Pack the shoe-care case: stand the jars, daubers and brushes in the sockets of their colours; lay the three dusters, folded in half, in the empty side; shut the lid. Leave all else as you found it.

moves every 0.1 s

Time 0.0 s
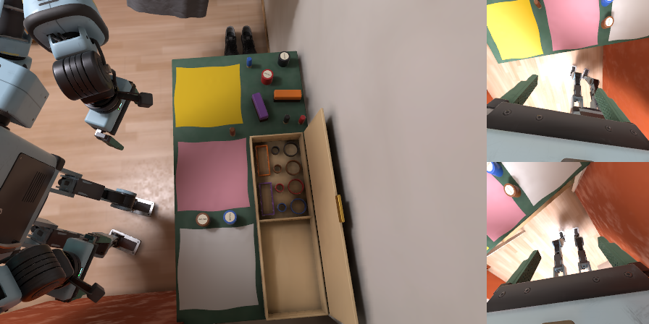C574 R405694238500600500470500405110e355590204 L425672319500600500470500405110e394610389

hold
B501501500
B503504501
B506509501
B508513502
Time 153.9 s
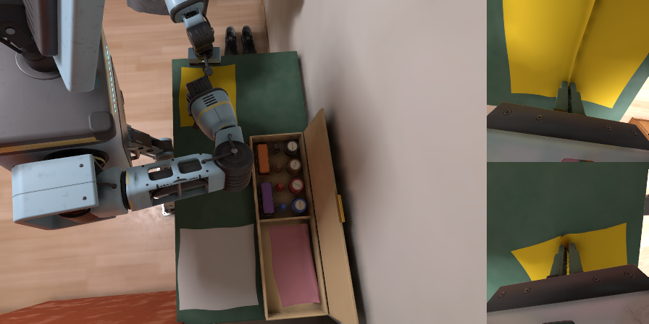C574 R460762362500600500400500496003e487678294 L460762411500600500400500497003e420674467

R501504499500500500495 L500503501500500500495
hold
hold
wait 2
R500501499 L500500500
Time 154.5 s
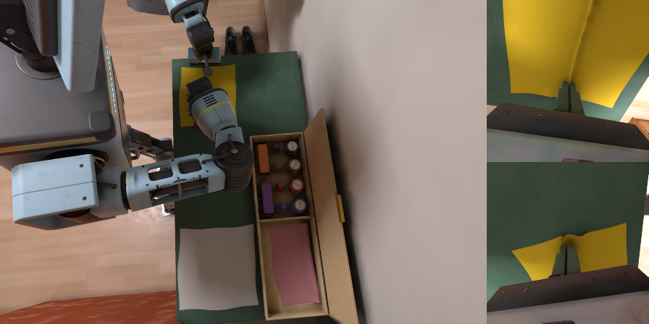C574 R460762362500600501400500496002e487678294 L460762411500600500400500497002e420674467

R500498499 L500497501
R501492500499501500500 L500491501
R501485500 L500485500500501500500
R500481500500501500500 L500482500e499488503
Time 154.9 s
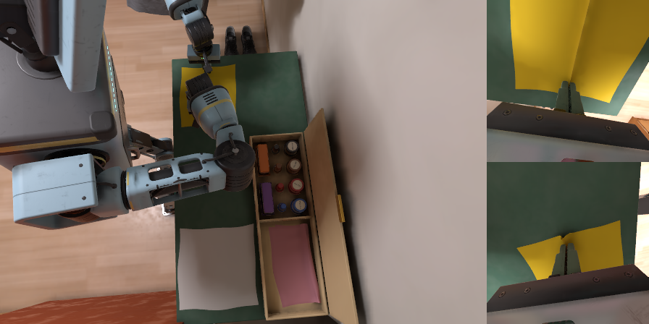C574 R461757362500600500400500497002e488676294 L460757411500600500400500497002e419672468

R500479500500501500500 L500480500500501501500e498486504
R500477500499501500500 L500478500499501501500
R500476500 L500476501
R500476500499500500500 L499476500499500500500
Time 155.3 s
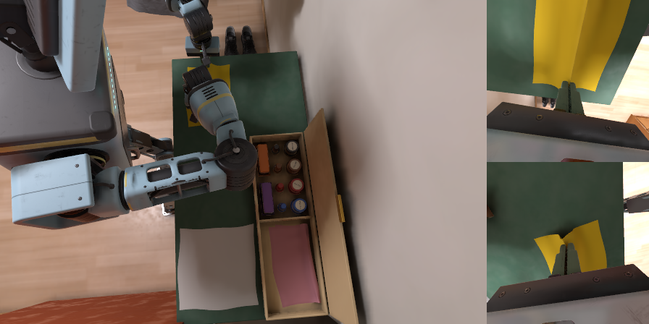C574 R461747362500600499400500498002e489670293 L460747411500600499400500498002e418667470

R502474500498500500500 L501474500499500500500
R502472499498500500500 L501473500498500501500
R502472499498500500500e501480500 L501472499498499500500
R502472500498499500500e501480501 L501472499498499500500
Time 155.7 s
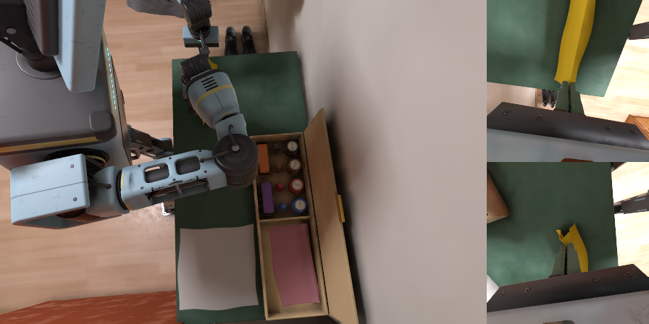C574 R462735361501600497400501498002e490663293 L460734410500600496400500498002e415662472

R502472500498499500500e500482501 L501472499498499500500
R501475499 L501475500498499501500
R502478500499500500500 L501478499498500500500
R501486500 L500486499
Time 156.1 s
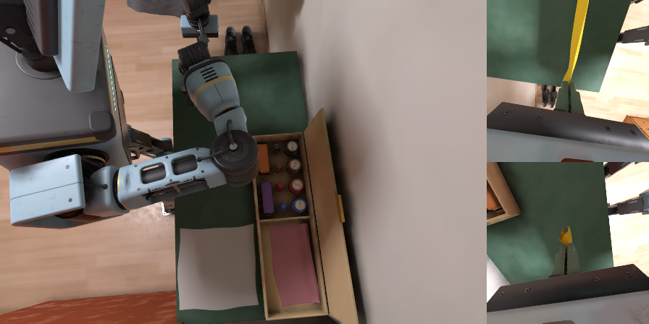C574 R462724361501600495400501497002e490656293 L461724410500600493400500497002e413658473

R500491500499499500500 L500491500
hold
R500499500
hold
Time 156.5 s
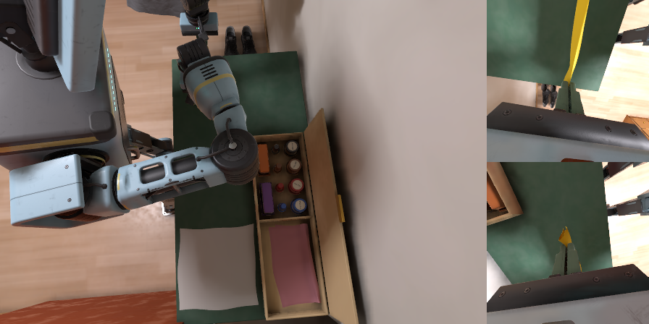C574 R462723361501600494400501496002e490655293 L461722410500600493400500497002e412657473

hold
hold
L500500500
hold
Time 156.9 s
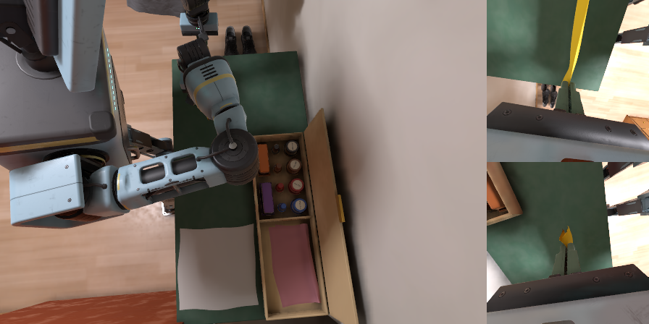C574 R462723361501600494400501497002e490655293 L461723410500600493400500497002e412657473

hold
B500500499
B500500496
B500500494
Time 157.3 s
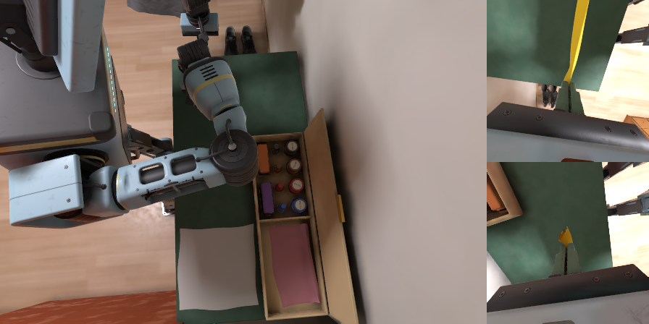C574 R463723361501600494400501497002e489655292 L461722410500600493400500498002e413657473

B500500492
B500500490
B500500489
B500500487
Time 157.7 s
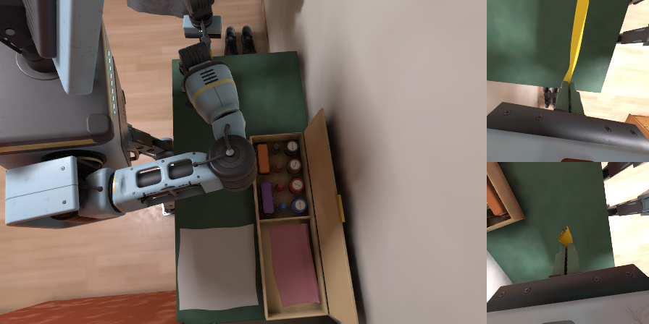C574 R463723358501600494400501500002e488655289 L464722407500600493400500501002e417657472

B500500486
B500500484
B500500484
B500500483
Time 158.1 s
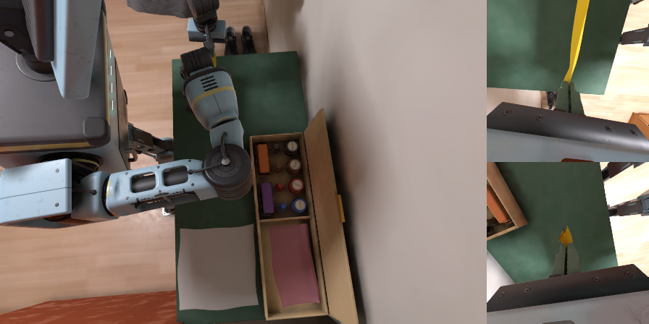C574 R464723355500600494400501505002e486655285 L467722403500600493400500506002e424657470

B500500483
B500500483
B500500483
B500500484
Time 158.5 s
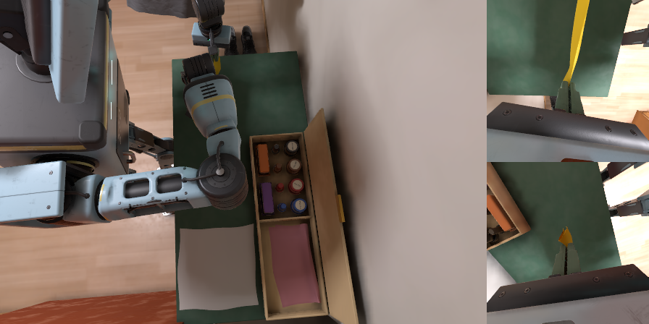C574 R465723351500600494401501510002e483655280 L471722399499600493401500511002e431657468

B500500485
B500500486
B500500487
B500500489
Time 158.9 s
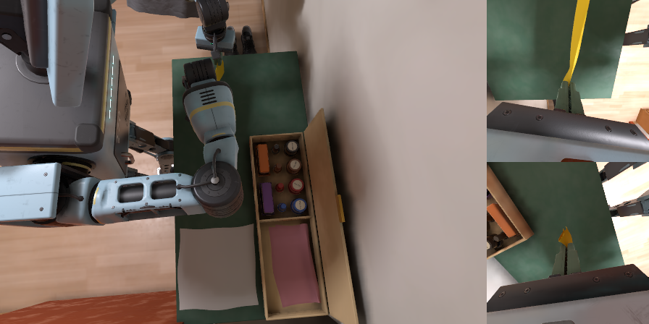C574 R466723347500600494401501514002e481655276 L473722396499600493401500515002e436657466

B499500492
B499500493
L500500500 B500500495
hold
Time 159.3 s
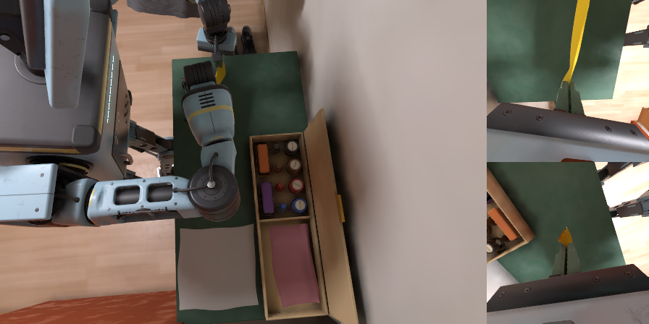C574 R466723346500600494401501516002e479655274 L474722394499600493401500517002e439657465

R501500500 B500500496
B500500486
B500500470
B500500454
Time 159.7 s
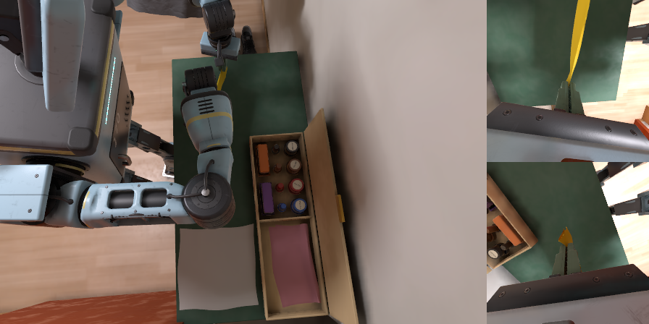C574 R467723341500600494403501522002e477655270 L478722389499600493403500523002e445657463

B500499442
B500499435
B499500432
B499500434
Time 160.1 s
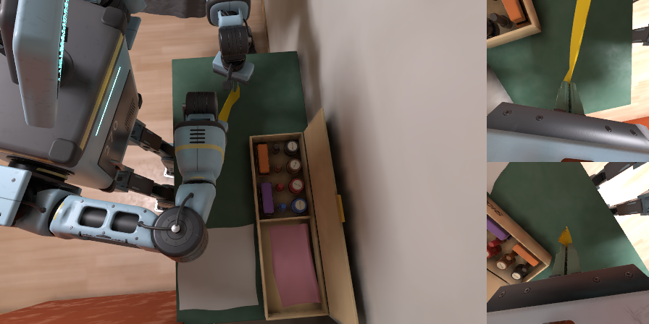C574 R467723325498600495409501541002e463655254 L487723369497600494409500542002e468657449

B500500441
B500500451
B500500464
B500500480
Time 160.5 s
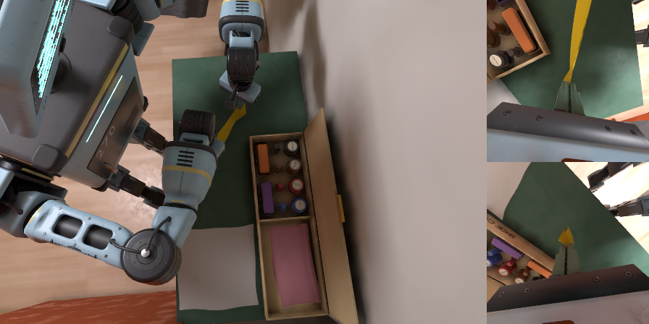C574 R465723314498600495415501553002e450655243 L491723356496600494415500553002e485657435

hold
hold
hold
hold
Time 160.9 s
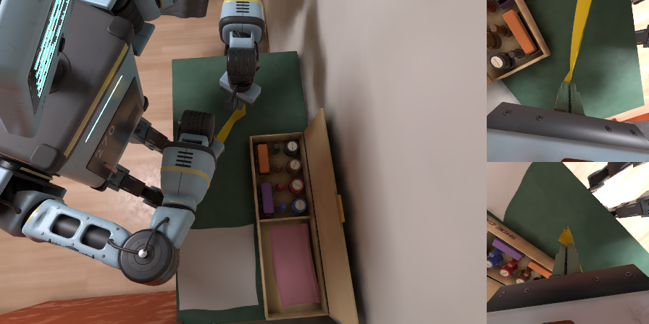C574 R465723314498600495415501553002e449655242 L491723356496600494416500554002e486657435

hold
hold
hold
hold
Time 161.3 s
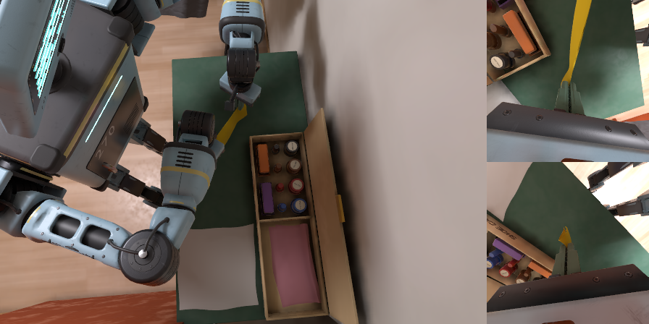C574 R465723314498600495415501553002e449655242 L491723356496600494416500554002e486657435

hold
hold
hold
hold
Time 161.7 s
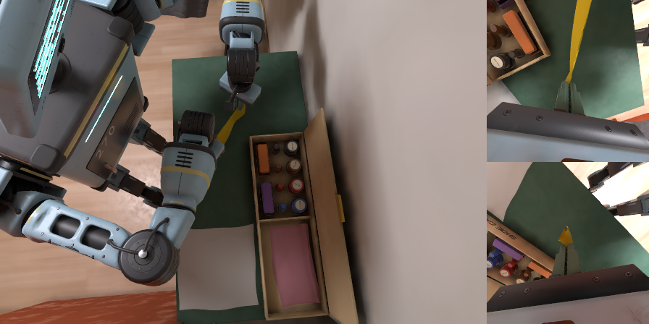C574 R465723314498600495415501553002e449655242 L491723356496600494416500554002e486657435

hold
hold
hold
hold
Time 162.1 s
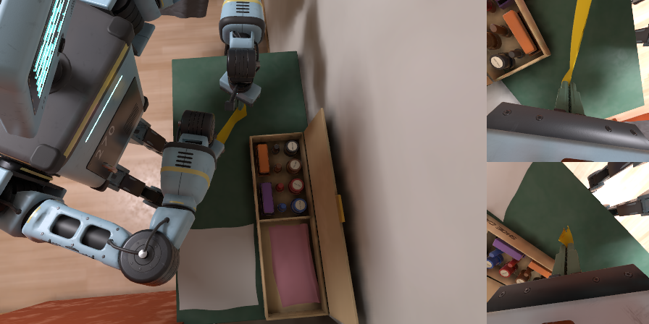C574 R465723314498600495415501553002e449655242 L491723356496600494416500554002e486657435

hold
hold
hold
hold
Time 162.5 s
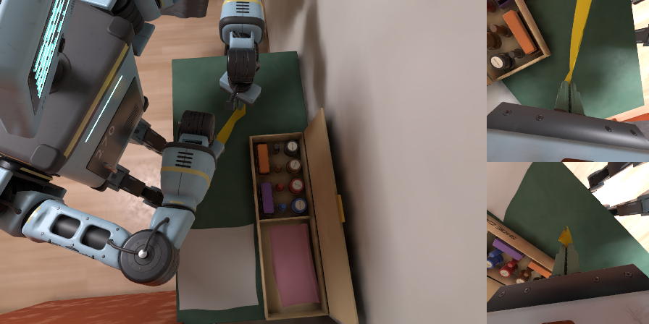C574 R465723314498600495415501553002e449655242 L491723356496600494416500554002e486657435

hold
hold
hold
hold
R502500496500498500500 L499500497500498500500
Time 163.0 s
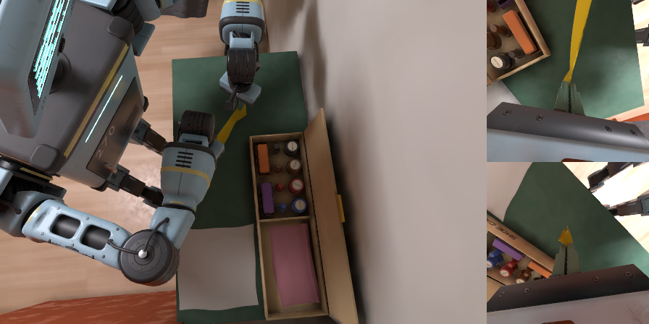C574 R465723314498600495415501553002e449655242 L491723356496600494416500554002e486657435

R504500492500496501500 L498500493500496501500
R507501484500494501500 L497501488499494501500
R510501477500491502500 L495501483499491502500
R514501470499487503500 L493501476499487502500
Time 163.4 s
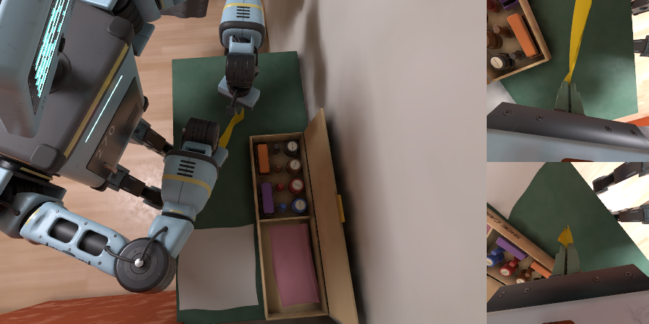C574 R468723308496600495411499545002e447655238 L490723351495600493411499545002e488657431

R517501464499485503500 L492501471498485503500
R518501460499484503500 L492501469498483503500
R519501459499483503500 L492501468498483503500e512500472
R519501458499484503500 L494501465498484503500e511499470
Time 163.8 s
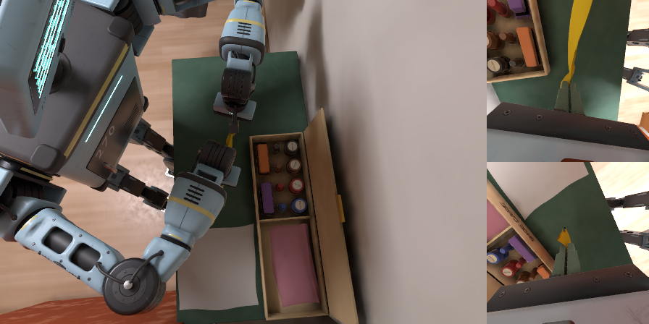C574 R476723291493599492403495522002e442655229 L486723337493599489403496522002e494658419

R518501457499486503500 L496501463498486503500
R517500456498488502500 L499501460497489503500
R517502454497491502500 L502502458497491503500
R517500453497493502500 L506501455497493502500
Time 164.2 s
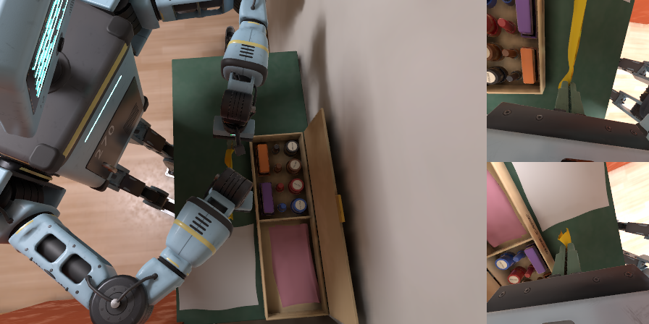C574 R484724270491599488400491504002e436655220 L486724318490598484400491503002e498661400

R516500452497494502500 L508500453497494501500e505502461
R516501451497495502500 L508501452497495502500e503502461
R516501452497495502500 L509501453496495502500
R515501453497495502500 L509501454496495501500
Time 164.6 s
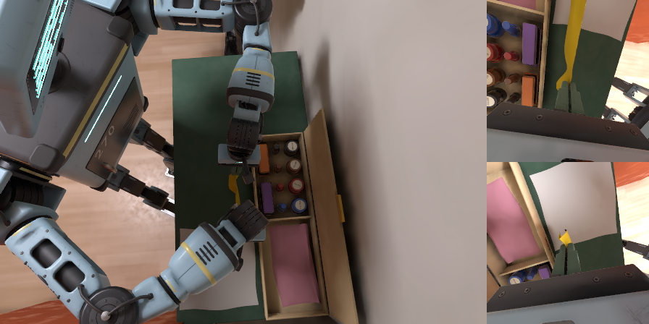C574 R491724251489598484401488497002e434655217 L489724299489597479401488497002e499662387

R515501454497496501500 L509501454497496501500
R513501454497497501500 L509500455497497501500
R511502456498497501500 L508501457497497500500
R510502459 L508501460497498500500e492502465
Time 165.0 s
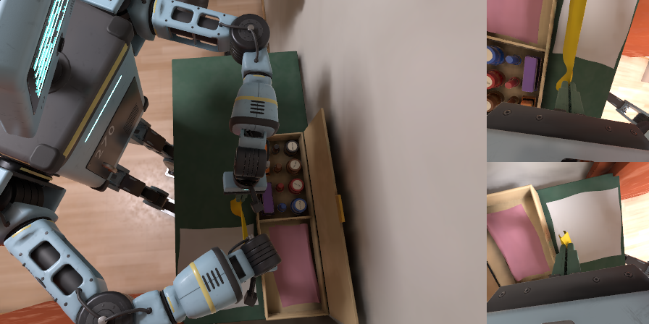C574 R496725232488597481401486492002e432656215 L492725280489596474401486492002e497665370

R509501460498499500500 L508501462
R507501462 L509501464498500499500
R506501464 L508501466498500499500
R505502470 L507502471498500499500
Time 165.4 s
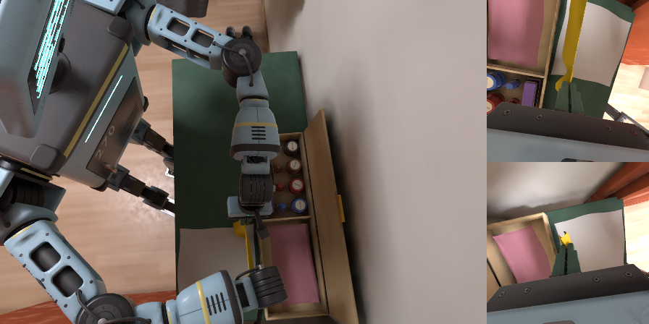C574 R500725215488597479401486491002e431658214 L495725263488595471401485491002e491667355

R505502476 L505502477
R503501484 L504500485499500499500
R502500490 L503500491
R501500495 L503500497
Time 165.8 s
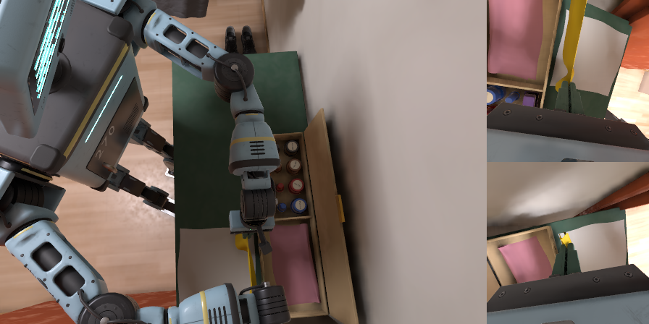C574 R501726208488597479401486491002e432659214 L497726255489595470401486491002e487668347

R501500499499500500500
hold
hold
hold
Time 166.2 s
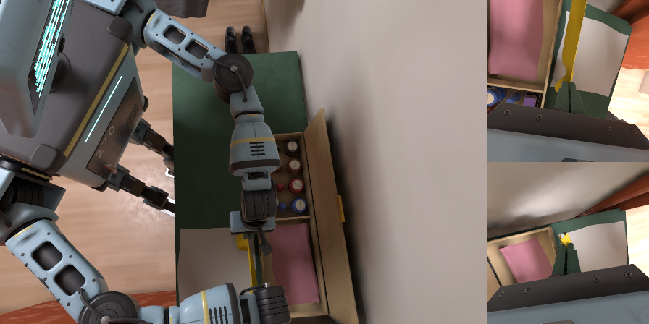C574 R502726207488597479401486492002e432659215 L497726255489595470401486491002e487668347

R500500499
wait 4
L500500501500500500500
hold
hold
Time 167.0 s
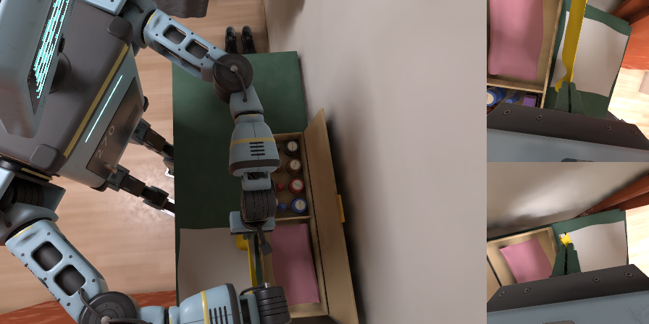C574 R502726207488597479401486492002e432659215 L497726255489595470401486491002e487668347

hold
hold
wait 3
R503501500500500498500 L504501502500500498500
R507502500500500496500 L509502502500500496500
